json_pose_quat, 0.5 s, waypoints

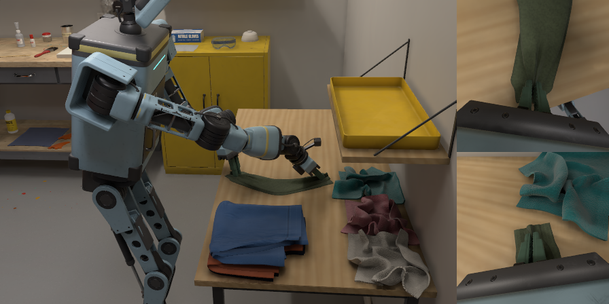R 665 48 821, 61 29 -74, 43 -90 0, 4. L 353 65 819, 22 -14 -96, -52 -85 1, 7. Base. Camera 518 -1549 1717, -11 89 -45, 99 10 -4
{"right": {"position": [0.665, 0.048, 0.821], "rotation": [0.080, -0.910, -0.206, -0.352], "gripper": 0.004}, "left": {"position": [0.353, 0.065, 0.819], "rotation": [0.040, 0.954, -0.269, 0.126], "gripper": 0.007}, "base": [0.000, 0.000, 0.000]}

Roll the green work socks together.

{"right": {"position": [0.664, 0.048, 0.819], "rotation": [0.079, -0.910, -0.208, -0.350], "gripper": 0.022}, "left": {"position": [0.353, 0.065, 0.817], "rotation": [0.037, 0.956, -0.265, 0.124], "gripper": 0.022}}
